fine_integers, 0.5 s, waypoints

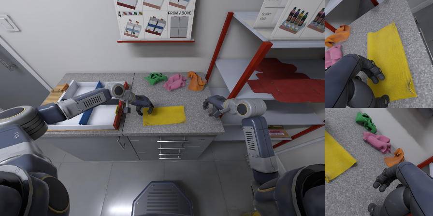R 493 -249 116, 13 4 -99, 94 31 13, 30, tips 15 24 124, 24 69 126, 6 69 125, -10 40 66, -21 39 59. L 522 101 58, -1 1 -100, -35 94 1, 30, tips 15 -25 124, 23 -69 125, 6 -70 125, -10 -41 66, -21 -39 60. Base. Head 0 52. Camera 109 0 635, 61 0 -79, 0 -100 0
49317,-24922,11567,17907,24752,1641,3001,1516,2422,12443,2359,6914,12567,637,6930,12524,-985,3974,6566,-2111,3900,5943,52170,10144,5772,5642,-30858,-153,2976,1524,-2464,12424,2348,-6919,12539,642,-6961,12490,-995,-4061,6577,-2149,-3913,6004,0,0,0,-4,9077

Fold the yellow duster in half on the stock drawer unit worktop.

49406,-28283,13032,17463,24837,2039,2988,1500,2398,12444,2362,6920,12569,641,6966,12529,-995,4005,6475,-2088,3892,5949,53516,10245,5394,807,-31396,-110,2982,1522,-2407,12499,2348,-6865,12516,641,-6968,12486,-997,-4064,6575,-2101,-3978,5947,7,3,-1,-10,9074
